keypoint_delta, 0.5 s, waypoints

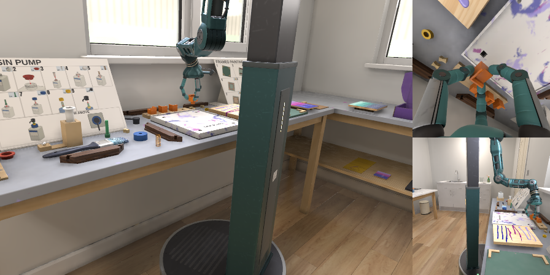R -57 231 1353, 0 100 0, -53 0 -85, 33, tips 0 -24 152, 22 12 152, -22 13 153. Base. Camera 1086, 1 31 95, 100 -5 0

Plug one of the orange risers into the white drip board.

R507501493493501486509501511t500509497i487493494m513493494 B500500500
